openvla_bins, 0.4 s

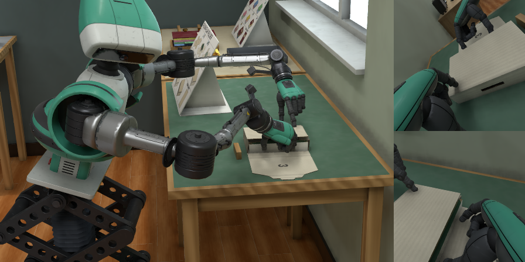R 248 46 1987, 1 62 79, 100 -4 2, 48, tips 14 4 124, 15 89 125, 6 44 74, -10 40 66, -21 39 60. L 301 -33 2158, 8 98 18, -26 -16 95, 68, tips 15 12 123, 16 -99 125, 6 -44 74, -10 -40 66, -22 -39 60. Base. Camera 760, -4 -94 -34

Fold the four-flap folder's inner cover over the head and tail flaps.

128 129 131 126 129 129 126 128 128 128 128 128 128 128 128 128 128 128 128 128 128 128 128 129 128 128 128 128 181 128 128 128 128 128 128 128 128 128 128 128 128 128 128 128 128 128 128
